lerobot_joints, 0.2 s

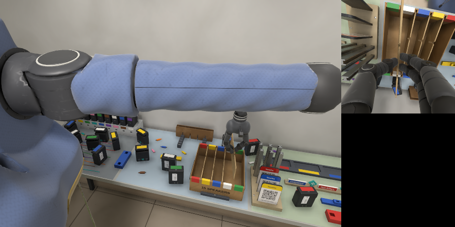R joints 96 91 -118 99 -68 -3 15, 499 -775 193, 1 0 -100, 14 99 1, 0, tips 0 -11 176, 15 11 178, -15 11 178. Torso joints 922. Base. Camera -378 -493 923, 86 4 -51, 3 -100 -1
{"j1.pos": 96.2, "j2.pos": 90.7, "j3.pos": -117.6, "j4.pos": 98.7, "j5.pos": -68.3, "j6.pos": -3.4, "j7.pos": 15.4, "grip.pos": 0, "thumb_x.pos": 0.0, "thumb_y.pos": -10.6, "thumb_z.pos": 175.7, "index_x.pos": 15.2, "index_y.pos": 11.1, "index_z.pos": 178.3, "middle_x.pos": -15.2, "middle_y.pos": 11.2, "middle_z.pos": 177.8, "t1.pos": 921.9, "forward.pos": 0.0, "left.pos": 0.0, "turn_left.pos": 0.0}

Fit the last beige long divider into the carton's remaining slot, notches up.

{"j1.pos": 95.7, "j2.pos": 92.5, "j3.pos": -117.0, "j4.pos": 98.9, "j5.pos": -68.3, "j6.pos": -3.7, "j7.pos": 18.9, "grip.pos": 0, "thumb_x.pos": 0.0, "thumb_y.pos": -3.2, "thumb_z.pos": 172.2, "index_x.pos": 15.2, "index_y.pos": 4.6, "index_z.pos": 175.7, "middle_x.pos": -15.2, "middle_y.pos": 4.1, "middle_z.pos": 174.7, "t1.pos": 921.9, "forward.pos": 0.0, "left.pos": 0.0, "turn_left.pos": 0.0}
